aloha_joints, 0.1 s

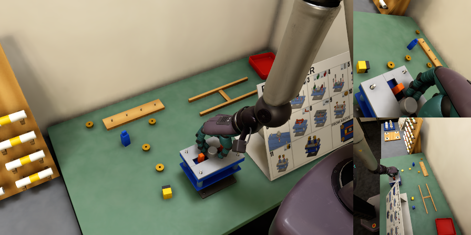R joints 20 48 15 136 -16 -36 -17, 399 34 125, 0 2 -100, 94 33 1, 33, tips 15 23 124, 24 71 125, 6 71 125, -10 42 60, -22 40 54. Torso joints 826. Camera 64 433 807, 53 -43 -73, -63 -78 0
[0.352, 0.839, 0.253, 2.378, -0.276, -0.634, -0.300, 0.34, 0.015, 0.023, 0.124, 0.024, 0.071, 0.125, 0.006, 0.071, 0.125, -0.010, 0.042, 0.060, -0.022, 0.040, 0.054, 0.826]

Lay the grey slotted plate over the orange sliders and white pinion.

[0.356, 0.823, 0.257, 2.384, -0.278, -0.625, -0.296, 0.38, 0.014, 0.020, 0.125, 0.023, 0.072, 0.125, 0.006, 0.071, 0.125, -0.010, 0.040, 0.065, -0.022, 0.040, 0.058, 0.826]
